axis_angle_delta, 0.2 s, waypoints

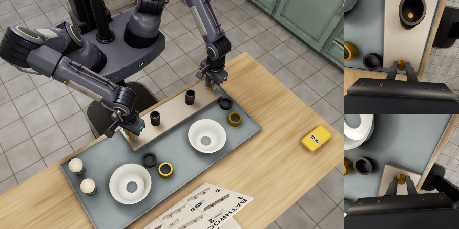R 476 -175 56, 0 0 -100, -92 -39 0, 24. L 480 213 55, 1 0 -100, -100 -4 -1, 24. Base. Camera 948 -348 1006, -41 31 -86, 59 80 1

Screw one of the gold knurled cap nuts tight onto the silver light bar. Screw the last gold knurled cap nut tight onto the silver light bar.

right position: -0.2 0.0 -0.1; rotation: 0.00 0.00 -1.00 28.5; gripper: 1.4
left position: -0.3 0.0 -0.1; rotation: 0.00 0.02 -1.00 29.0; gripper: 1.6
base: 0.0 0.0 0.0
